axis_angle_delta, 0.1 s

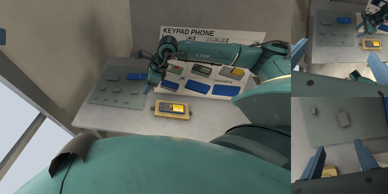R 439 -194 77, 17 29 -94, 86 -51 0, 53. L 350 115 419, 50 -53 -68, -71 -70 3, 110. Base. Head -25 52. Camera 98 -32 487, 56 -26 -79, -42 -91 0

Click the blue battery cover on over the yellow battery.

right position: 4.9 0.9 0.0; rotation: -0.85 0.49 0.18 5.6; gripper: 6.0
left position: 0.0 0.0 0.0; rotation: -0.67 0.09 -0.74 0.1
base: 0.0 0.0 0.0
